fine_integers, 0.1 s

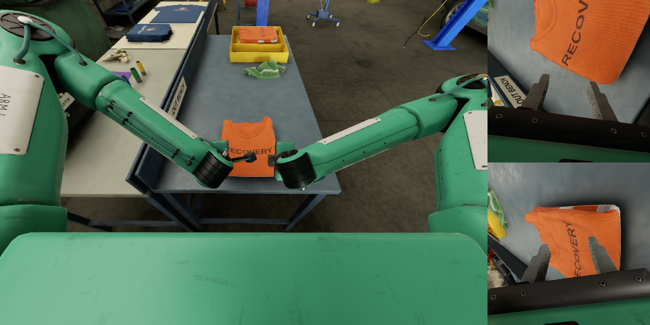R 463 -119 932, 71 0 -71, -71 0 -71, 56. L 468 71 933, 72 1 -69, -69 1 -72, 56. Base. Head 0 56. Camera 120 0 1397, 56 0 -83, 0 -100 0
46339,-11869,93204,-17540,17607,-7288,5629,46849,7084,93320,-17394,17511,-7302,5619,0,0,0,7,9763

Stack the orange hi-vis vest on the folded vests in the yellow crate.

46758,-11883,92968,-17559,17643,-7268,5629,47277,7107,93075,-17443,17539,-7251,5619,-2134,1,1,13,9762
